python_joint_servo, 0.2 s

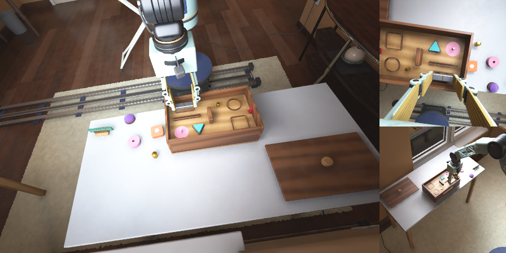R joints 3 55 87 0 39 -2, 914 -45 851, 0 0 -100, -2 -100 0, 69. Torso joints 160. Camera 1353 -27 1363, -54 -2 -84, 13 99 -10
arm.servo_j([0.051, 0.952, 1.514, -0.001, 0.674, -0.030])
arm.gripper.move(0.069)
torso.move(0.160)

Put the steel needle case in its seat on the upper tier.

arm.servo_j([0.051, 0.957, 1.514, -0.002, 0.670, -0.030])
arm.gripper.move(0.060)
